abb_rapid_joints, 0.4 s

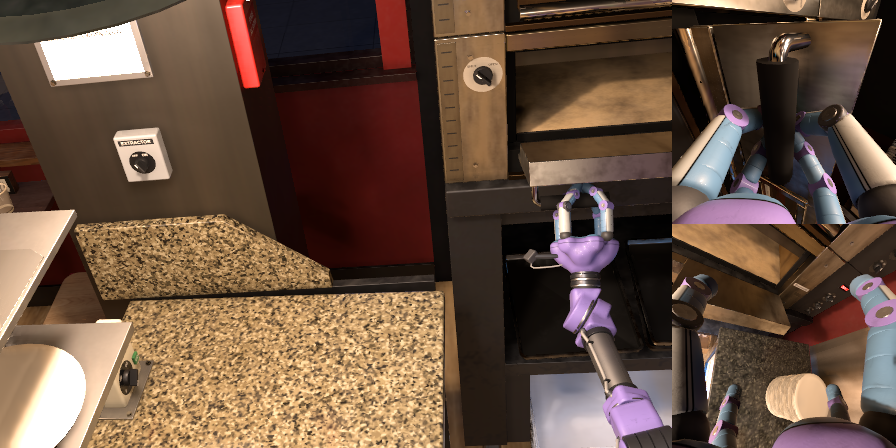R joints 37 114 105 -137 102 -68, 466 -696 1530, 59 -61 -53, -74 -67 -5, 195, tips 0 -110 179, 109 0 179, 0 109 179, -109 0 179. L joints 49 -15 37 -36 51 -135, 910 -2 1223, 71 -30 64, -17 80 57, 8, tips 0 12 175, 14 -1 174, 2 -15 175, -12 -1 172. Camera -387 718 2303, 79 -12 -61, -25 -96 -14
T_ROB_R: MoveAbsJ [36.6,114.4,105.1,-137.3,101.8,-68.0], vmax, fine, tool0;
T_ROB_R: g_MoveTo 195.4;
T_ROB_R: Set_thumb [0.0,-109.6,178.9];
T_ROB_R: Set_index [109.4,0.0,179.0];
T_ROB_R: Set_middle [0.0,109.4,179.0];
T_ROB_R: Set_ring [-109.4,0.0,179.0];
T_ROB_L: MoveAbsJ [49.1,-14.7,37.1,-35.5,51.0,-134.7], vmax, fine, tool0;
T_ROB_L: g_MoveTo 8.0;
T_ROB_L: Set_thumb [0.0,12.2,174.6];
T_ROB_L: Set_index [14.4,-1.4,174.0];
T_ROB_L: Set_middle [1.9,-15.3,174.7];
T_ROB_L: Set_ring [-12.2,-0.6,172.5];

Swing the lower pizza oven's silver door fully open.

T_ROB_R: MoveAbsJ [36.7,114.4,105.1,-137.4,101.9,-68.0], vmax, fine, tool0;
T_ROB_L: MoveAbsJ [49.4,-13.9,30.5,-35.7,56.3,-138.0], vmax, fine, tool0;
T_ROB_L: g_MoveTo 27.0;
T_ROB_L: Set_thumb [0.0,23.2,178.7];
T_ROB_L: Set_index [24.4,0.7,180.5];
T_ROB_L: Set_middle [-0.2,-24.3,179.8];
T_ROB_L: Set_ring [-23.1,-0.3,179.0];
